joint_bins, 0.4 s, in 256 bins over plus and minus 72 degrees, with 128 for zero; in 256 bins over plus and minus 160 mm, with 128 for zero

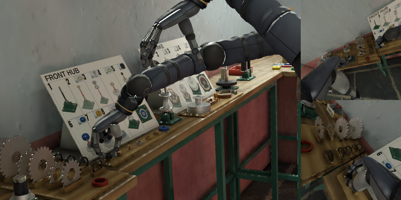R joints 81 -9 -93 42 -125 58 -124, 697 104 883, 0 0 -100, 99 12 0, 16, tips 15 31 124, 23 60 125, 6 62 125, -10 40 58, -21 40 53. L joints 99 73 -58 113 85 -98 37, 465 353 1190, 0 0 -100, -100 0 0, 96, tips 15 12 123, 21 -106 124, 4 -106 125, -13 -107 122, -28 -104 102. Torso joints 670. Base. Camera 362 1483 1353, 14 -97 -22, -99 -13 -7

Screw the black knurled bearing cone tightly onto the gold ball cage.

134 146 128 156 128 136 135 3 128 128 128 128 128 128 128 128 128 128 129 127 128 128 128 128 128 128 128 128 128 128 255 128 128 128 128 128 128 128 128 128 128 128 128 128 128 128 128 128 128 128
